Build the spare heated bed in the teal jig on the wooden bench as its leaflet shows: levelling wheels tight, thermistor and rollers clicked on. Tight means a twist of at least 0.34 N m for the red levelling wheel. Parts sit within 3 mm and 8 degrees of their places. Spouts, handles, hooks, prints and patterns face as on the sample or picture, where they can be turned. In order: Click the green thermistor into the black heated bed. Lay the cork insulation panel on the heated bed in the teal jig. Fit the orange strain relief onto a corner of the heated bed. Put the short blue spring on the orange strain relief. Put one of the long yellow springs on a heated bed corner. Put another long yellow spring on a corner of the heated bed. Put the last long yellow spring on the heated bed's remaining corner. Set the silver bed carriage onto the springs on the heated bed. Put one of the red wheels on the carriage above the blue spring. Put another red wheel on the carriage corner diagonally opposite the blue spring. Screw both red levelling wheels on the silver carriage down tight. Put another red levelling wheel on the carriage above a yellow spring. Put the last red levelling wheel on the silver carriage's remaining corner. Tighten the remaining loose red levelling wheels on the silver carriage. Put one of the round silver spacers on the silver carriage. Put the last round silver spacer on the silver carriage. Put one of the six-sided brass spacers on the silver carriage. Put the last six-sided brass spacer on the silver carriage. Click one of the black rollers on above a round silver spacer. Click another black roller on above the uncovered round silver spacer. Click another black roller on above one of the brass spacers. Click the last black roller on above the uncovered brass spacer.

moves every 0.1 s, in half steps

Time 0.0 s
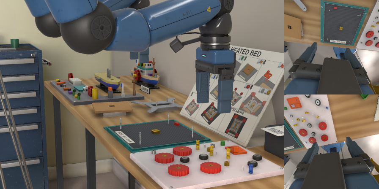C512 R541557491500600500532500405094e477508444 L498544599500600500532500405094e441509548

hold
B501503500
B503510501
B505520503
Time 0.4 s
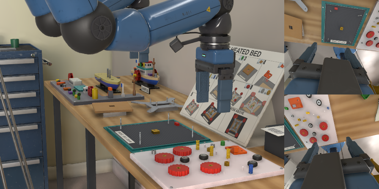C512 R541557493500600500532500405094e477508446 L497543601500600500532500405094e440509550

B508530504
B510540504
B512548505
B514553506
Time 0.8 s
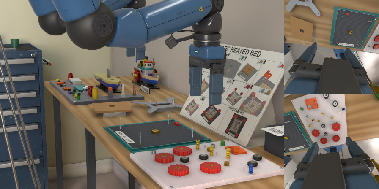C512 R539557515500600500533500406094e476508464 L494544622500600500533500406094e438509568

B515558507
B516561507
B516562508
B516563508
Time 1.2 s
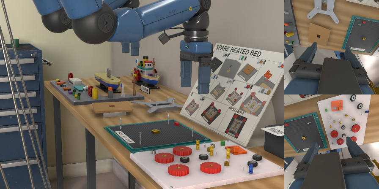C512 R536557547500600500535500406094e474508493 L488544653500600500536500407094e434509596

B516562507
B516559507
B514554507
B512548506
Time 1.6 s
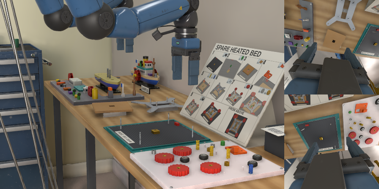C512 R532557577500600500537500407094e472508522 L482545682500600499538499407094e429509624

B511541504
B509532503
B506523503
B503514502
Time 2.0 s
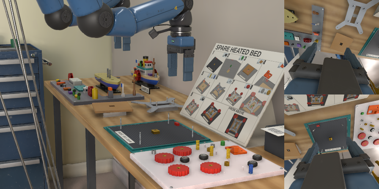C512 R530557591500600499538499408094e470508538 L479545696500600499539499408094e426509640

hold
hold
R505498485 L493502488500504500500 B500500500
R515500477 L484512485500508500460
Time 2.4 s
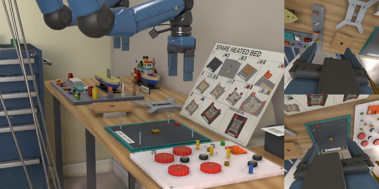C512 R531557589500600500538500408094e470508539 L477545695500600500537500407094e425509641

R526500467 L468530482500512500460
R538500454500500500460 L455540476502516499460
R547500438500500500460 L453540473502518499500
R556500426500500500460 L460532474500516500500
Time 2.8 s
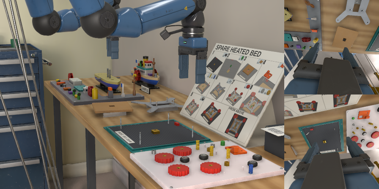C512 R540557578500600500539500408094e473508536 L468553690501600500525500403073e417513633

R560500420 L473520480501512502460
R560500420500502500460 L486512486501506502460
R556500426499502498460 L494506496500502500460
R551500436499500498461 L498502501500502500460
